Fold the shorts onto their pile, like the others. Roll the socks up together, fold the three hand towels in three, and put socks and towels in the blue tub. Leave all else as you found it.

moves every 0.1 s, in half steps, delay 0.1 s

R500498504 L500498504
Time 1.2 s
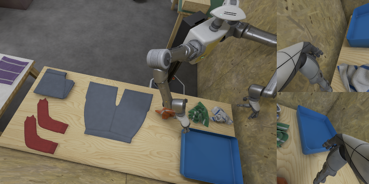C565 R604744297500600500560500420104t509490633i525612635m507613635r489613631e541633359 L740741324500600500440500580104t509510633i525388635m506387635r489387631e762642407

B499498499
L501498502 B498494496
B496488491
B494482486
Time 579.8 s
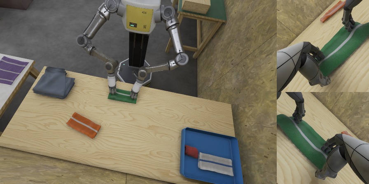C565 R469778383500600500506500400069t512508634i525594636m506594636r488595631e400721468 L515779374500600500542500591067t512490634i525407635m506406635r489405632e610710424

R501514506 L501514506
R500506504
hold
L501500502m500501500
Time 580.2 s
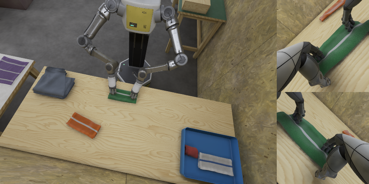C565 R469781384500600500506500400069t512508634i525594636m506594635r488595631e401723469 L515781374500600500542500591069t512492634i525406635m506406635r489405632e610712425

hold
R502502504
R502502510 L502500510e501496497
R503500521 L504500518m501501500
R504502531500502500500 L505500529498500501500
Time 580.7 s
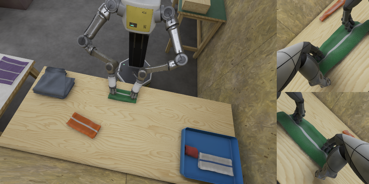C565 R469781385500600500506500400070t512508634i525594636m506594635r488595631e401724470 L516781375500600500542500591069t512492634i525406635m506406635r489405632e610712425

R506502537498502501500m501499501 L505500539
R508502540e493506514 L506502541
R506504541498500501500i501499499m501498500 L506502541498500501500
R505504539498500501500 L506502541496500500500m500501500
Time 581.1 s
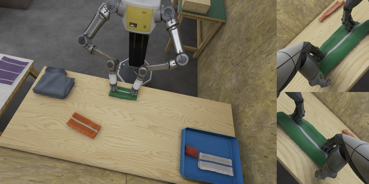C565 R470781392500600498505498400070t512508634i525594636m507595636r488595631e399725474 L517781383499600498542502591069t512492634i525406635m507406635r489405632e613714427

R506504541496500502500 L506502541494500501500
R506504541495500503500i500499500m500498500 L508504540494500501500e513512514
R506504541495500503500 L508502540494500501500
R505504533496500502500 L505502533m499501500
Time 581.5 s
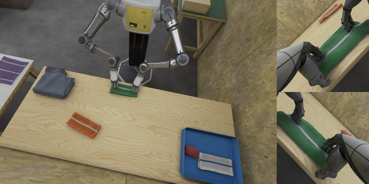C565 R471782400498600493505493400069t512508634i526594635m507594635r488595631e398728479 L518782391499600493542507591069t512492634i525406635m507406635r489405632e616718430

R505504524498500501500i499499501 L503502525498500501500
R502502514m499498500
hold
L501500502
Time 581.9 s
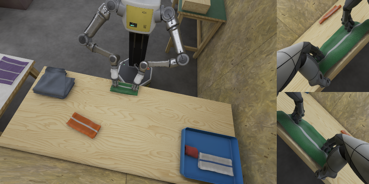C565 R472782404498600491506491401069t512508634i525594636m507594635r488595631e397730483 L518782395498600492541508591069t512492634i525406635m506406635r489405632e618720433

R501502502 Lm500502501
R502502504500500500500
R500504509496500500500 L502502508494500501500
R501506515489500501500 L503506516487502501500
R503510525484500503500 L503508525481502502500
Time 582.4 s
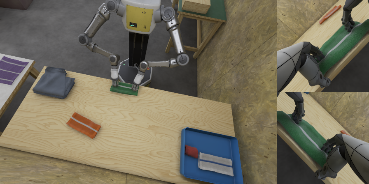C565 R472782404498599490506490401069t512508634i525593636m506594635r488595631e397731484 L519782395498599490541510590069t512492634i525406635m506407636r489405632e618721433

R506514531479500503500e503524539 L504510531478500504500m501501499
R505514529476500505500 L505512529476500505500
R503514525474500506500 L505512524473500504500
R504514522474500506500 L504512522473500504500e503532530
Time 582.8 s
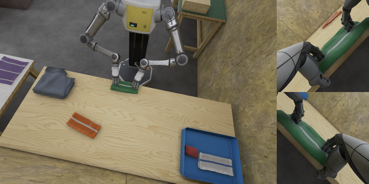C565 R472784408495597475506475403069t512508634i525594636m506594635r488595631e398736492 L519784400495597475541525587069t512492634i525406635m507407635r489405632e620728440

R504514522476500505500m501498501 L504512522474500506500e502528528
R504514522476500505500 L503514521474500506500
R503514521474500506500 L502512519474500506500i499501501
R502514519474500506500m500497500 L502512519474500506500m499501500
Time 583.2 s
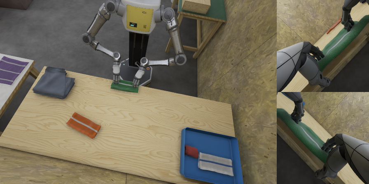C565 R473786412492590457507457410070t512508634i525594636m507595636r488595631e400742501 L520786403492590456540543581069t512492634i525406635m507406635r489405632e620734447

R503514516476500505500i501498500 L503512516474500506500
R502514514475500503500i501498499e509512520 L504512514473500504500i500502500
R501514513473498504500m500496499 L501512513473502504500i501503500
R501514513474498506500i500497500 L501512513474502506500e491516513
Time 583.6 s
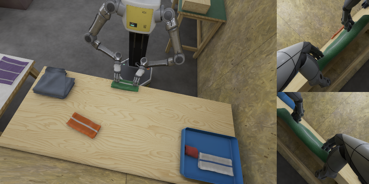C565 R473788414489580441509441420070t512508634i525595635m507595636r488595631e402746508 L520788405489579440538559571070t512492634i524405636m506406635r489405632e620740453

R501514513476500505500i500497500 L503512512476500505500e489516510
R502510510480500505500 L502510510479500503500
R502508508486500502500 L501506506486500502500i500503499m501501500
L500504504492500502500i500504499
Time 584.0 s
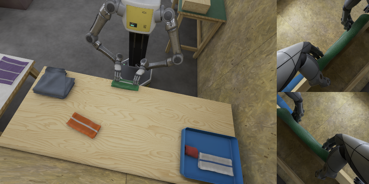C565 R473790416486566426512427432069t512508634i525594635m507594635r488595631e404749510 L520790407486566426536573558070t512492634i525405636m506406635r489405632e618744456

R501502502498500501500i500497501
hold
hold
R500502500 Lm500501500
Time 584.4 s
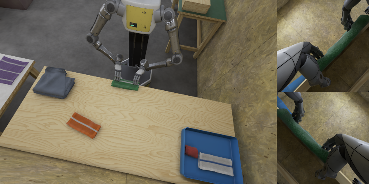C565 R473790416486564425512426434069t512508634i525594635m507594635r488595631e405749511 L520790407486564424536575556069t512492634i525406635m507406635r489405632e617744456

R500502500500500500500i499497500m499497499
R500504500496500500500 L500502500496500502500
R502506499489502501500 L500504500491498504500
R501508497482504500500m500497500 L497508499484496508500i500503501
R501510497476504500500 L497510499478496510500m499501500
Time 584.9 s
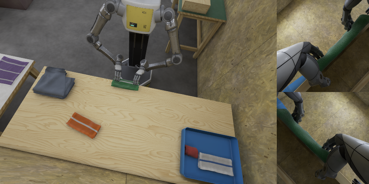C565 R474790416486561422512423437069t512508634i524594635m506594635r488595631e406749510 L520790407485561422534577554069t512492634i525406635m507407635r489405632e616745457

R501512497473504499500 L498510496474496510500
R500512496473504499500i501497500 L498512496474496510500
R501512493473502499500 L497512495476498509500
R499510494474502501500 L497510495476498509500
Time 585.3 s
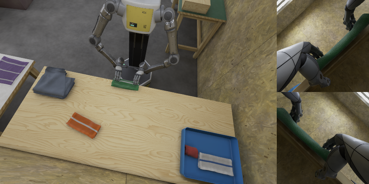C565 R474792415484545412510412453069t512508634i524593635m506594635r488595631e411753509 L519792406483545412526588540069t512492634i525407636m506407635r489405632e610749459

R500508496478502501500 L497508495479498508500
R500506496485502501500i500498501 L498506496485498505500m501500500
R501504497
R502502499498500501500m501496501
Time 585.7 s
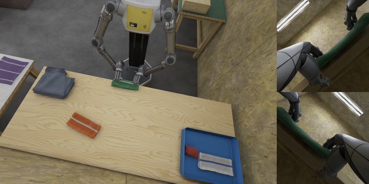C565 R474793414482530406510406468069t512508634i525594635m506594635r488595631e417755506 L519793405482530406521594527069t512492634i525407636m506406635r489405632e604752460

Li501502500m500501500
hold
Ri500497500
R499500498t500502500i500498500m500496500r500497500 L499498498t500498500i500503500m500503500r500503500
R500498496t501504500i500497499m500494499r500495500 L498496496t501496500i500504500m500505500r500505500
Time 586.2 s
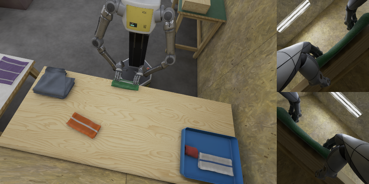C565 R474793414482529406510405469069t512508634i525594636m507593636r488594631e417756506 L519793405482530406521594526069t512492634i525406636m507406635r489405632e604753461

R500494496r500495500 L497494495i500504500m500505500
R500494496t501504500i500496500r500495500 L498494496t501496500i500505500m500505500r500505500
R501494497t501504500i500494500m500495500r500495500 L498492496t501496500i500505500m500505500r500505500e498494490
R501494497t501504500m500495500r500495500 L499492498i500505500m500505500r500505500
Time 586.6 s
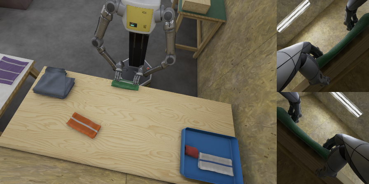C565 R474792413482529406510406469062t512513634i525591635m507590635r488588631e417755505 L518792405482530406521594526061t512487634i525409636m506410635r489411632e604752460

R501492497t501504500i500495500m500495500r500495500 L499492498t501496500i500505500m500505500r500505500
R501492497t501504500i500495500m500495500r500495500 L499494498t501496500i500505500m500505500r500505500
R501492497t501504500i500495500m500495500r500495500 L499492498i500505500m500505500r500505500
R501492497t501504500i500495500m500495500r500495500 L500492500t501496500i500505500m500505500r500505500
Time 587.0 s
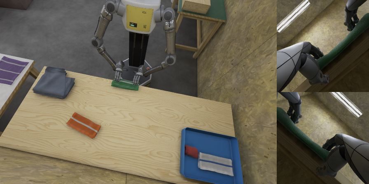C565 R474790412482530406510406468052t513518634i525586635m506585635r488582631e416755505 L518790404483530406521594526051t513483634i525415636m506416635r489417632e604751459

R501492497502500499500t501504500i500495500m500495500r500495500 L500492500t501496500i500505500m500505500r500505500
R500492500504500498500t501504500i500495500m500495500r500495500 L500492500502502499500t501496500i500505500m500505500r500506500
R500492500506500499500t501504500i500495500m500495500r500495500 L498490501504502498500t501496500i500506500m500506500r500506500
R500490500506500499500t501504500i500495500m500495500r500495500 L498490501506500499500t501496500i500506500m500506500r500506500
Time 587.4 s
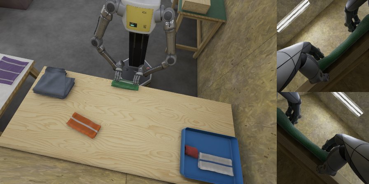C565 R474789412483531407509406467042t514522634i525581635m506580635r489576631e416755505 L518789404482531407521594527041t514478634i525420636m506421636r489424632e605751458

R501490502506500499500t501504500i500495500m500495500r500495500 L498490501506500499500t501496500i500506500m500506500r500506500
R503490501506500499500t501504500i500495500m500495500r500495500 L499490503506500499500t501496500i500506500m500506500r500506500
R503490501508500498500t501504500i500495500m500494500r500494500 L501490502508500498500t501496500i500507499m500506499r500506500
R501490502510500498500t501504500i500495500m500494500r500494500 L501490502510500498500t501496500i500507499m500506499r500506500
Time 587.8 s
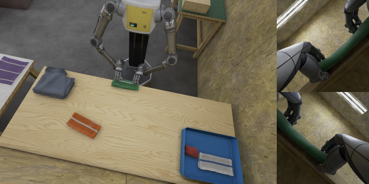C565 R474787412483536408509408462032t515527634i525575635m506575636r489570632e414754506 L517787404482536408522592532030t515474634i525426636m506428636r489431632e607750458

R501490502512500497500t501504500i500495500m500494500r500494500 L501488502510500498500t501496500i500506499m500506499r500506499
R501488502513500499500t501504500i500494500m500494499r500494500e488492499 L498488501513500499500t501496500i500505500m500505500r500506499
R503488501514500498500t501504500i500494500m500493499r500494500 L498488501516500497500t501495500i499504500m500505500r500506500
R503486501518500496500t501504500i500494499m500493499r500494500 L500488500518500496500t501495500i499504500m500505500r500505500
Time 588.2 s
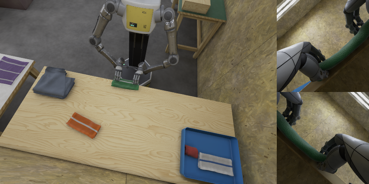C565 R474785412483546413507412452020t515532634i525569636m506568636r489562632e411752507 L517785404483546413524588542019t515469634i525433635m506435636r489439631e611748457

R500486500524500495500t501504500i500494499r500494499 L500486500524500495500t501495500i500505500m500505500r500505500
R499484498531500494500t501504500i500494499m500494499r500494499 L500484500531500494500t501495500i500505500m500506500r500506500e519484489
R502486499528500494500t501504500i500495500m500494499r500494500 L500486500527500496500t501494500i500506500m500506499r500506500
Rt501505500i500496500m500494500r500495500 L498492501514500498500t501493500i500507500m500507499r500506499
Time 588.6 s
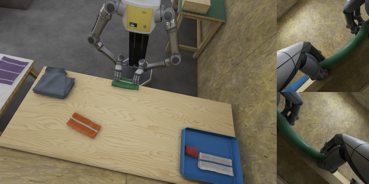C565 R475783412485562423504422437013t516534634i525564635m507563636r488556631e408751509 L517783404485561422527578556013t516467635i525436636m506438637r489444632e614746456

Rt501506500i500495500m500494500r500496500 Lt501497499i500507499m500508498r500504499
Rt501507500i500494500m500493499 Li499509499m500508499
Rt501503499i499493499m500492498 Li499509498m500503498
Ri499492499m500497498 Li499509498
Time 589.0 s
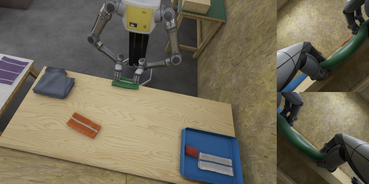C565 R475783412486564425503424435010t516535636i526561637m507561637r488552632e408750510 L517783404486564425527576559011t515469635i526441637m507442637r489448632e615745455

Ri499491498 Lt503477494i497511495m499508496
Lt505460485i495518491m499513494
Rt502521494i497490496m499491497 Lt507449474i493526485m499517491
Rt505537485i495482491m499486494 Lt507452475m499517491
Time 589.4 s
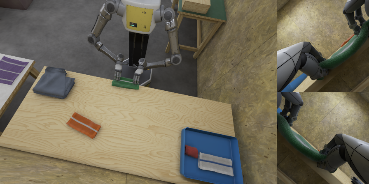C565 R475783412486564425503424435010t515533635i526557636m507561636r488552632e408750510 L517783404486564424527576559006t516465635i526444636m506442637r489447632e615745455

Rt507550474i493474486m498482491 Lt507454475i493526486
Rt507547475 Lt506455475
Rt506545475 Lt506454475i493527486m500518491
Rt506544475 Lt506454476
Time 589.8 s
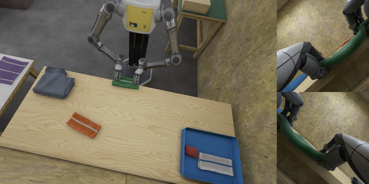C565 R475783412486564424503424435002t517539634i526557636m501558636r488551631e408750510 L517783404485564424527576559004t516463634i525443636m506442637r489446632e615745455

R498496501503500501500t506544475m505484492 L503496501502500499500t506454476i493528486
R498482501506500499500t506544475i493473486 L503484501505500497500t507454475m501518490
R500464500508500498500t506544475m504483492 L503466501508500498500t507454475m502519490
R501444497509500500500t506544475i492472486m501482491e489488490 L502446499510500498500t507453474i492528485
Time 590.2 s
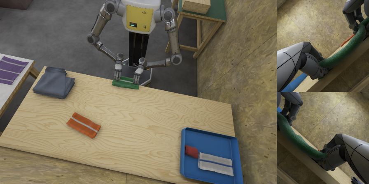C565 R474781412486566426503426433002t517540634i526557636m505559637r488551631e407750510 L517781404486566426528574561004t516463634i526444636m506442637r489446632e616744455

R502432495509500500500t506544475e489486481 L501434493509502496500t507453475
R500430487507502501500t506544475e492488473 L500430482506506495500t507453475e517464466
R501432479507502501500t506545475m501482491 L501432473506506495500t507453475e516458459
R503434474508500503500t506545475 L503434468507506497500t507453475e515458462
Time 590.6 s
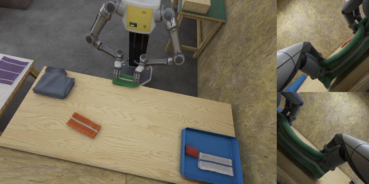C565 R475768410486571431503430428001t517540634i526556636m505559637r488551631e405748507 L517768401486571431532570564004t516463634i526444636m505442637r489447632e619739451

R504436471506500504500t506545475i492472486 L502436466505506497500t507453475e512458465
R503438470505500502500t506545475 L503438463505506496500t507453475e512454465
R504440467504502500500t506545475 L502440462505506496500t507453475e512450464
R504444463508504498500t507546474i492471485 L504444456507506497500t507453475i492527486e513448463
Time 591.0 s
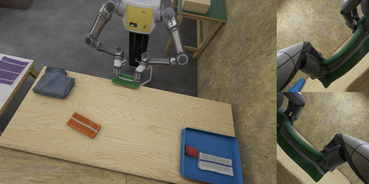C565 R475754403485574435504434425001t517540634i526556636m507559637r488551631e405745498 L517755394485574435536566566004t516463634i526445636m505442637r489447632e622730443

R507446459510506498500t507546474m499481490 L507446453508506498500t507453474e515446466
R508448456508506498500t507546474 L507448448508506498500t507453474e513442467
R509452454508504498500t507546474m499481490 L508452447508504498500t507452474e512442470
R511456453508504498500t507546474 L508456446509504496500t507452474e511442471
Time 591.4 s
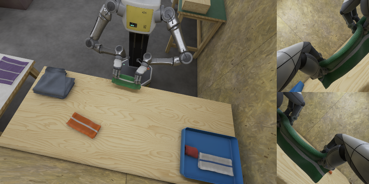C565 R477744394484578440500439421001t517540634i526556636m504558637r488551631e409743486 L518744383484578440540561568004t516464635i526445636m505443637r489447632e625719436

R510458451508506498500t507546474 L509458445509506496500t507452474e510442475
R510460451508506498500t507546474 L510460442508506498500t507452474e511442477
R511464448508506498500t507546474 L511464439508506498500t507452474
R513468448509506496500t507546474 L510470438509506496500t507452474
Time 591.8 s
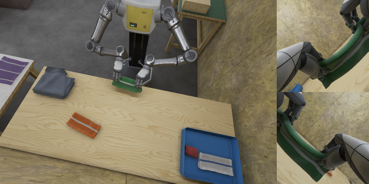C565 R479735382482583447495446416001t517540634i526556636m507558637r488551631e417738470 L521735369483583447544555571004t516464635i526445636m505443637r489447632e628704430

R515472447509506496500t507546474 L510472436509508496500t507452474
R513476448509508496500t507546474 L511474433509508496500t507452474
R515478447508510498500t507547474e538472449 L511478435510508498500t507452474e495446480
R517480446510510498500t507547474e540468448 L511482435512510497500t507452474
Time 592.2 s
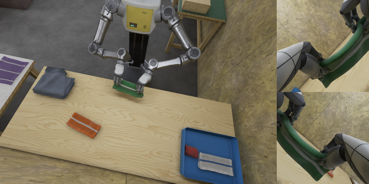C565 R482731371482587453489451413001t517539634i526556636m508558637r488551631e423735462 L522731356483586453549549572004t516464635i526445636m505443637r489447632e628696427

R515484451509508496500t507547474 L511484439509510496500t507452474
R511490462507506497500t507547474 L508488452507508497500t507452474
R507494477504504498500t507547474 L505494469t507452474
R503496492t507547474 L502496486502502499500t507452474
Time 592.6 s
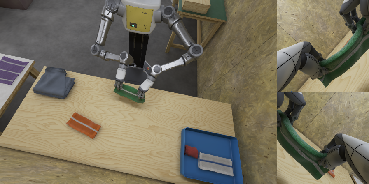C565 R485729361481590460484457411001t517539635i526556636m508558637r488551631e431729452 L525729344482590460554543572004t516464635i526445636m505443637r489447632e627686423

Rt507547474m497481490 Lt507452474
Rt507547474 Lt507452474
Rt507547474 Lt507452474
Rt507547474i491471485 Lt507452474
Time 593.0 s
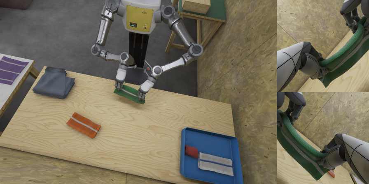C565 R485729361481590460483457411001t517539635i526556636m509558638r488551631e433728451 L525729343482590460555543572004t516464635i526445636m505443637r489447632e626685423

Rt507547473m496480490 Lt507452474
R496500502t507548473 L497500504t507452474
Rt507548473 Lt507452474
Rt507548473m497480489 Lt507452474
R497498504t507548473 Lt507452474
Rt507548473 Lt507452474
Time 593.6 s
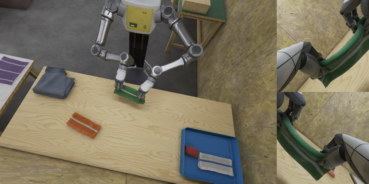C565 R485729361481590460483457411001t517539635i527555636m508558638r488551631e432728452 L525729343482590460555543572004t516464635i526445636m505443637r489447632e626685423

Rt507548473 Lt507452474
Rt507548473 Lt507452474
Rt507548473 Lt507452474
Rt507548473 Lt507452474 B501501500
Rt507548473 Lt507452474 B505504502
Rt507548473 Lt507452474 B510508504
Rt507548473 Lt507452474 B516513506
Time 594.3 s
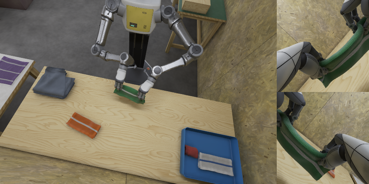C565 R486729360482590460483457411001t517539635i527555636m508558638r488551631e433729451 L525729343482590460555543572004t516464635i526445636m505443637r489447632e627685422

R503500496502500499500t507548473 Lt507452474 B522517508
Rt507548473 Lt507452474 B527521510
Rt507548473 Lt507452474 B531525512
Rt507548473 Lt507452474 B535529514
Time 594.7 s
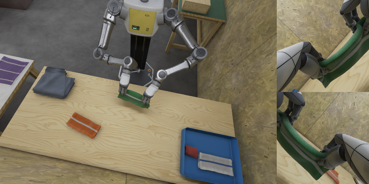C565 R497729347483590460486458411001t517539635i526555636m508558638r488551631e444728434 L537729331483590459553543573004t516464635i526445636m505443637r489447632e638685412

Rt507548473 Lt507452474i492527486 B540532515
Rt507548473 Lt507452474 B543535517
Rt507548473 Lt507452474 B546538518
Rt507548473 Lt507451474m500519490 B549540519
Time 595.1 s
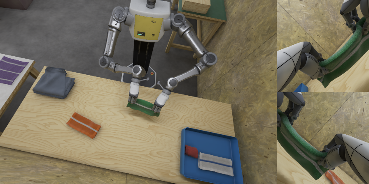C565 R514729330485590459489458410001t517539635i526555636m508558638r488551631e456728417 L555729316485590459550543575004t516464635i526446636m505443637r489447632e651685402

Rt507548473 Lt507451474 B551541519
Rt507548473 Lt507451474 B552543520
Rt507548473 Lt507451474 B553544521
Rt507548473 Lt507451474 B554544521
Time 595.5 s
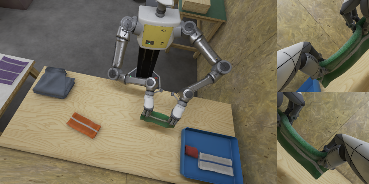C565 R541729306487590459494458410001t517539635i526555636m507558638r488551631e477728390 L582729294487590458545543578004t516464635i526446636m506443637r489447632e673685386

Rt507548473 Lt507451474 B554543521
Rt507548473 Lt507451474 B553543520
Rt507548473 Lt507451474 B551542520
Rt507548473 Lt507451474 B549541519
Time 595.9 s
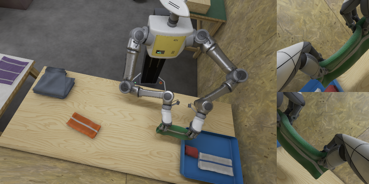C565 R571729283489590458500458409001t517539635i526555636m507558638r488551631e502728362 L613729273490590457540543581004t516464635i526446636m506443637r489447632e697685370

Rt507548473 Lt507451474 B548539519
Rt507548473 Lt507451474 B545536517
Rt507548473 Lt507451474 B541533516
Rt507548473 Lt507451474 B536530514
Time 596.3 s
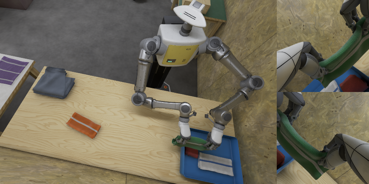C565 R602729261492590458505458409001t517539635i526555636m507558637r488551631e530728334 L644729254492590457535543583004t516464635i526446636m506443637r489447632e725685355

Rt507548473 Lt507451474 B533526513
Rt507548473 Lt507451474 B528522511
Rt507548473 Lt507451474 B523519509
Rt507548473 Lt507451474 B518515506
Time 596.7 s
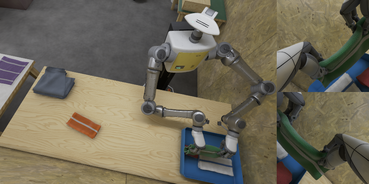C565 R620729250493590457509458410001t517539635i526555636m507558637r488551631e545728321 L663729244494590457532543584004t516464635i526446636m506443637r489447632e739685349

Rt507548473 Lt507451474 B513510505
Rt507548473 Lt507451474 B507505503
Rt507548473 Lt507451474
Rt507548473 Lt507451474
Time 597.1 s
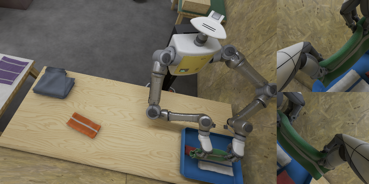C565 R627729245494590457510458410001t517539635i526555636m507558637r488551631e549728317 L670729241494590457531543585004t516464635i526446636m506443637r489447632e743685347

Rt507548473 Lt507451474
Rt507548473 Lt507451474
Rt507548473 Lt507451474
Rt507548473 Lt507451474
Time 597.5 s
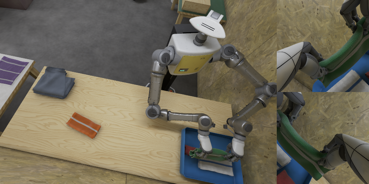C565 R626729246494590457510458410001t517539635i526555636m507558637r488551631e549728317 L669729241494590456531543585004t516464635i526446636m506443637r489447632e743685347

Rt507548473 Lt507451474
Rt507548473 Lt507451474
Rt507548473 Lt507451474
Rt507548473 Lt507451474
